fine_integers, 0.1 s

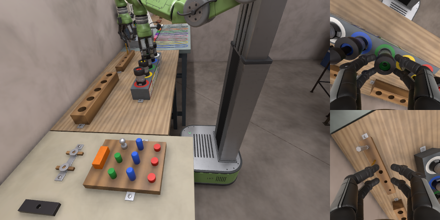R 565 -268 1004, -1 1 -100, -93 38 2, 25, tips 19 -20 146, 18 21 146, -18 21 146, -18 -22 146. L 393 -5 997, 0 0 -100, -40 92 0, 40, tips 19 29 146, 18 -27 145, -18 -27 146, -18 27 146. Base. Camera 191 822 1304, 12 -76 -64, -99 -10 -7
56497,-26771,100421,17508,-26022,-261,2483,1851,-1995,14649,1842,2088,14630,-1842,2114,14641,-1842,-2166,14643,39297,-497,99681,-6461,30738,11,4030,1880,2882,14606,1842,-2747,14522,-1842,-2726,14580,-1842,2727,14557,0,0,0

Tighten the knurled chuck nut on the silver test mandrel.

59210,-30452,100008,19550,-24636,-16,1707,1851,-2095,14649,1842,1988,14630,-1842,2014,14641,-1842,-2066,14643,39326,-576,99717,-13956,28150,32,4056,1880,2902,14610,1842,-2713,14514,-1842,-2684,14650,-1842,2629,14565,-6,1,0
